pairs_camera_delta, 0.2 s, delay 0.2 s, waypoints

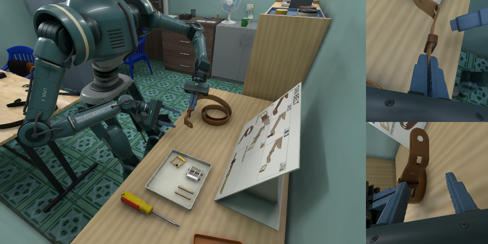R -35 -14 781, 93 28 25, -31 95 8, 53. L 39 -64 830, -25 96 -14, -94 -21 26, 3. Base. Camera 568, -1 -78 -63

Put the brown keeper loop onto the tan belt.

R: position x=-3 y=+21 z=-22 rotation rx=-21.6 ry=-11.7 rz=+19.3 | L: position x=+14 y=-9 z=+11 rotation rx=+0.1 ry=-0.4 rz=-0.2 grip=-3 | base forward=+0 left=+0 turn_left=+0.0
